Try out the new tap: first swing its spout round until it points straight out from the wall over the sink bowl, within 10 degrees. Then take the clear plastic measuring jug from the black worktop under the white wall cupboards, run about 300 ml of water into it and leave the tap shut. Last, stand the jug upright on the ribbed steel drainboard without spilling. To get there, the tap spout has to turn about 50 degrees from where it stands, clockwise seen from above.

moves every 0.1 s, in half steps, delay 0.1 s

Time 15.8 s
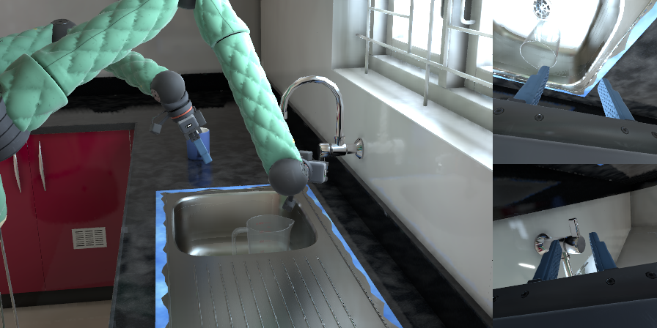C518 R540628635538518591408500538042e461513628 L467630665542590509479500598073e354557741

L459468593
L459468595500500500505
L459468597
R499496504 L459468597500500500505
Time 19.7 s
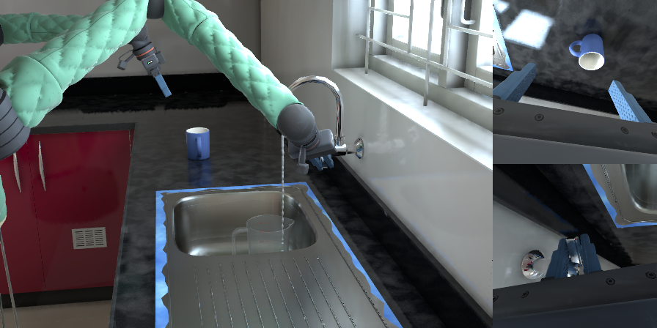C518 R548632645541571557409533525019e434522665 L433603753541591509479500598109e285553773

R498486486469500493500
R498486488477500494500
R497488491486500496500
R497488493494500497500
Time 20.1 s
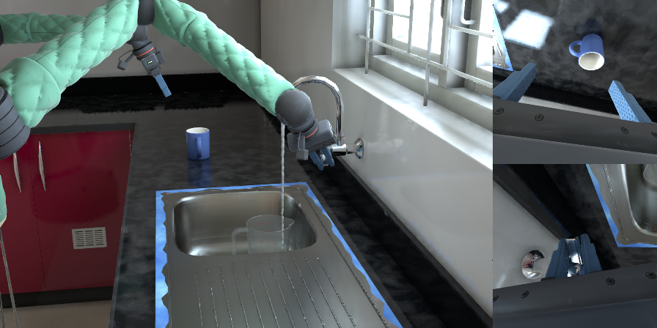C518 R548631642544580540410540517019e426527673 L432603753541591509479500598109e285553773

hold
hold
R497490495500500498500
hold
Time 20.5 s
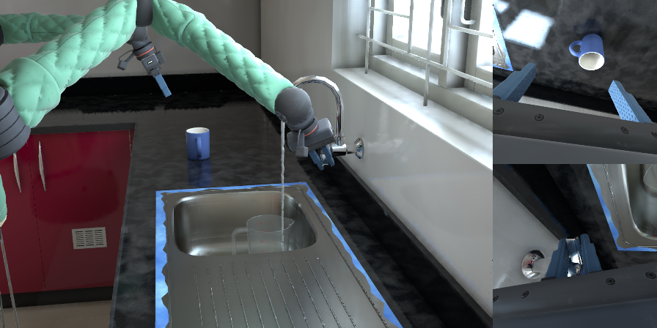C518 R548631642544581538410541516019e425527674 L432603753541591509479500598109e285553773

hold
hold
hold
hold
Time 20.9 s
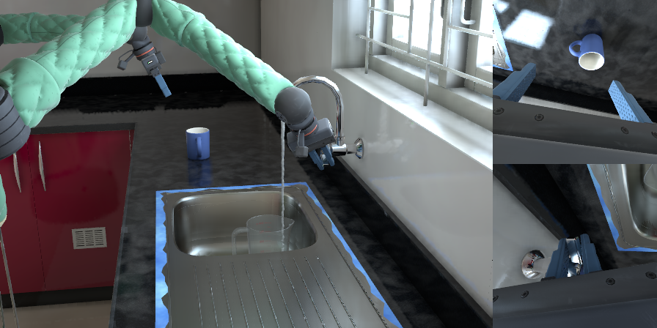C518 R548631642544581538410541515019e425527675 L432603753541591509479500598109e285553773

hold
hold
hold
hold
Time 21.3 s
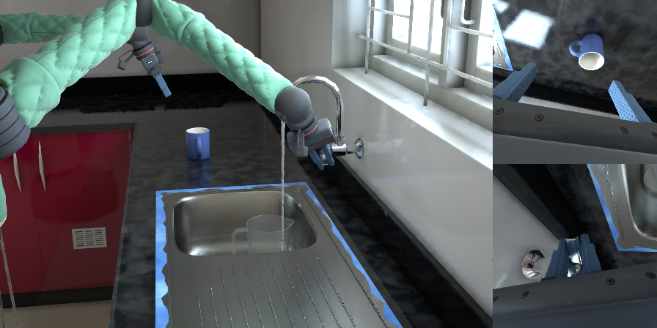C518 R548631642544581538410541515019e425527675 L432603753541591509479500598109e285553773

hold
hold
hold
hold
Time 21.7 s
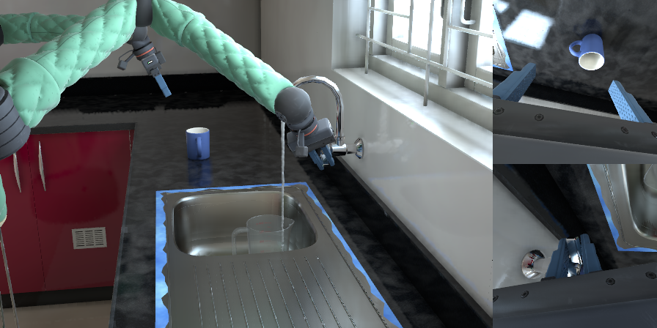C518 R548631642544581538410541515019e425527675 L432603753541591509479500598109e285553773

hold
hold
hold
hold
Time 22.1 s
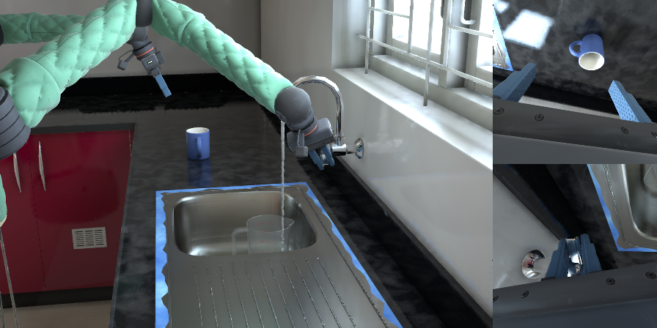C518 R548631642544581538410542515019e425528675 L432603753541591509479500598109e285553773

hold
hold
hold
hold
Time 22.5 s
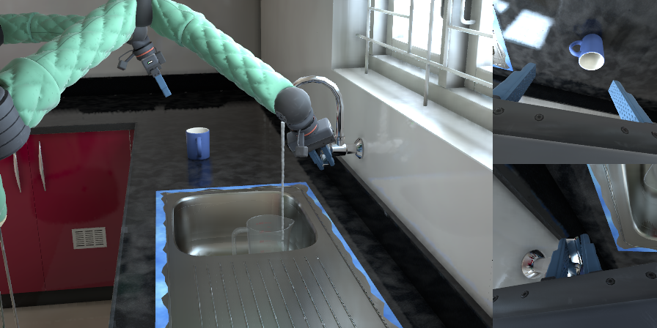C518 R548631642544581538410542515019e425528675 L432603753541591509479500598109e285553773

hold
hold
hold
hold
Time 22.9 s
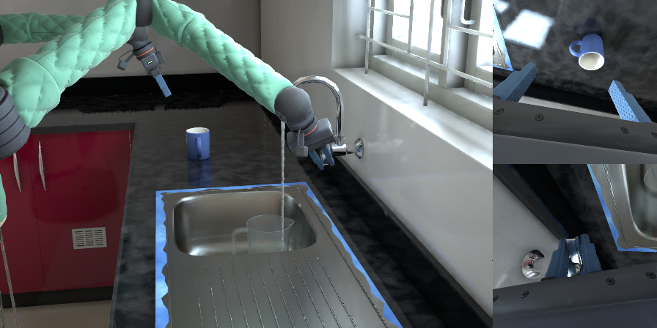C518 R548631642544581537410542515019e425528675 L432603753541591509479500598109e285553773

hold
hold
hold
hold
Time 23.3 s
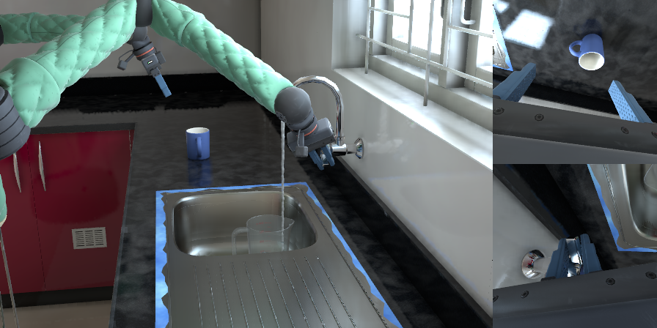C518 R548631642544581537410542515019e425528675 L432603753541591509479500598109e285553773

hold
hold
R496492497506500499500
R496494499512500500500
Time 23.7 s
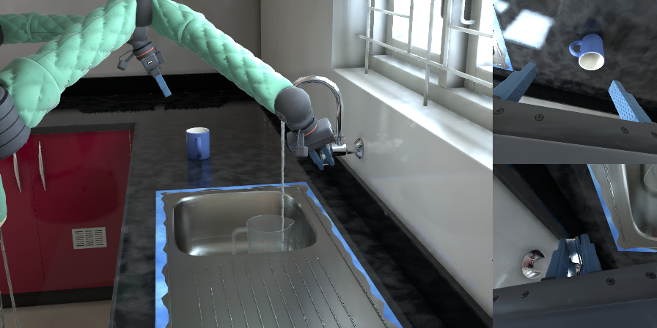C518 R548631642544581537410542515019e425528675 L432603753541591509479500598109e285553773

R495496503522500501500
R495498505532500505500e544484464
R495500507538500506500
R495500509540500506500
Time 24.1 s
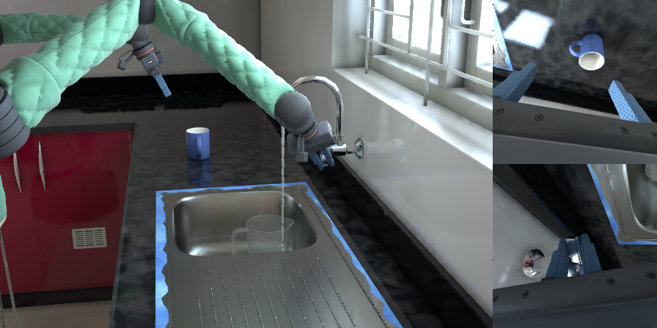C518 R548631643544577547410539520019e429525671 L432603753541591509479500598109e285553773

R494500511541500508500 L498498498
R494500513541500508500
R494498513541500508500
R494498513541500508500
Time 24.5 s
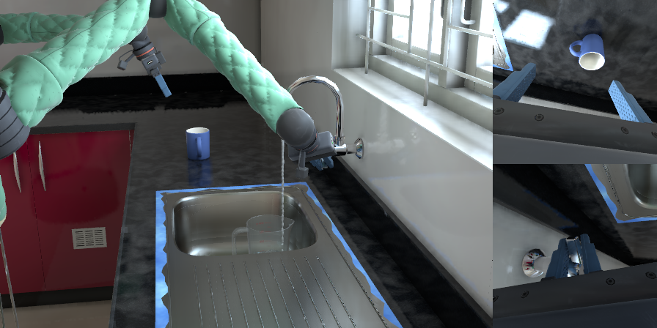C518 R548632646541560568409529530019e441520658 L433603753541591509479500598109e285553773

R494498513541500508500
R494496515541500508500
R494496515541500508500
R494494515539498508500 L496496499
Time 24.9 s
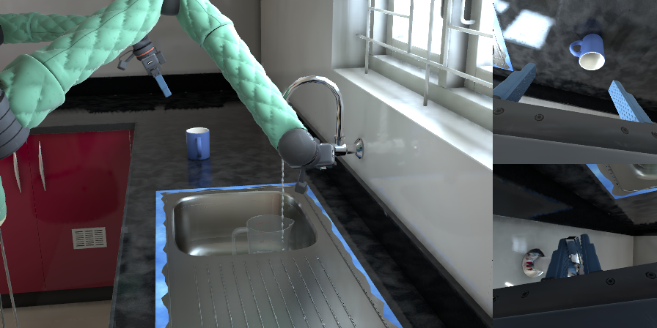C518 R548632648540543581408518536019e449519650 L433603753541591509479500598109e285553773

R494494515539498508500
R494492515539498508500
R494492515539498508500
R494492513533498507500
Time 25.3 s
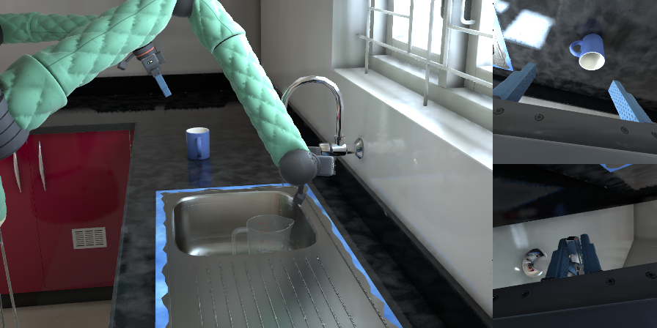C518 R547632651539522590408504539019e458519639 L433603753541591509479500598109e285553773

R495492509525498506500
R495494509519498507500
R495494509
R495494509509496505500
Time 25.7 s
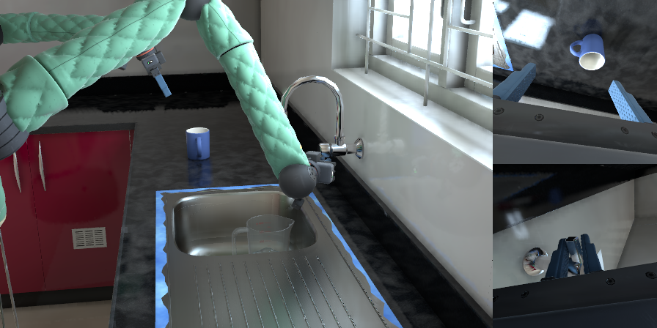C518 R547631652539508592408497539019e463520633 L433603752541591509479500598109e285553773

hold
hold
R498496500500500500500
hold
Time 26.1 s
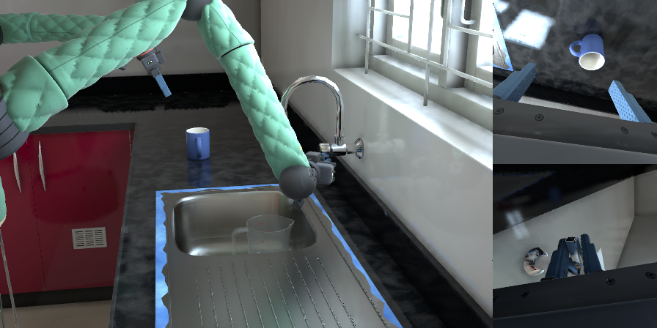C518 R547631652539507592408496539019e463521632 L433603753541591509479500598109e285553773

hold
R496496501
R498496500500500500500 L498496498
hold
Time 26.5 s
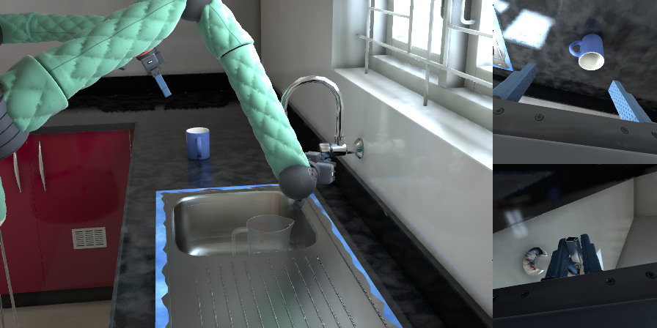C518 R547631652539507592408498539019e463521633 L433603753541591509479500598109e285553773

hold
L496498499
R498496498502500502526
hold
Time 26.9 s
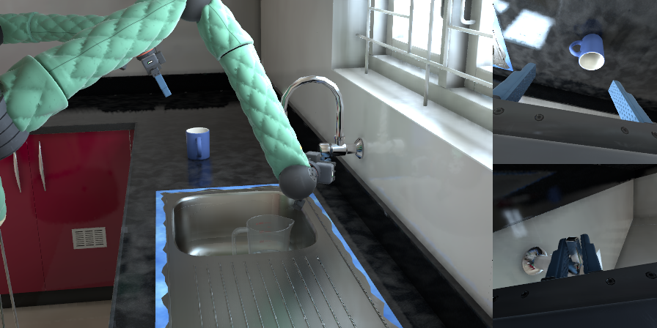C518 R547631652539508592408499539019e463521633 L432603753541591509479500598109e285553773

hold
hold
hold
L496496499
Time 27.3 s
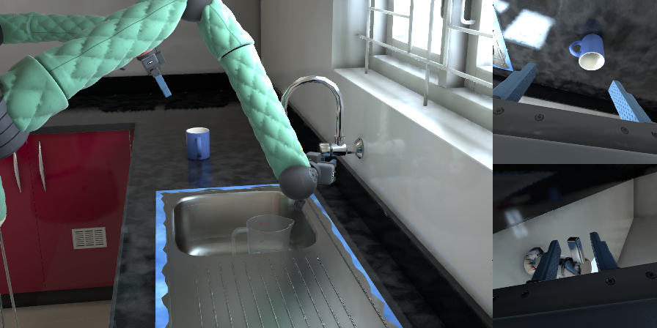C518 R547632652539508592408498539045e464521633 L433603753541591509479500598109e285553773

hold
hold
hold
R493496503502500502500
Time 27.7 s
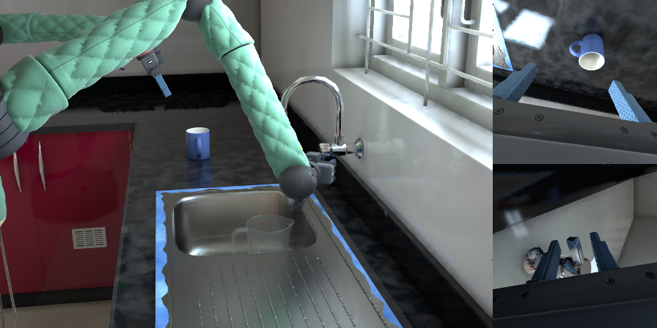C518 R547631652539508592408498539045e463521633 L432603753541591509479500598109e285553773

R491496507505500505500
R491496505505498505500
R491496495506498503500
R481496469504500503500
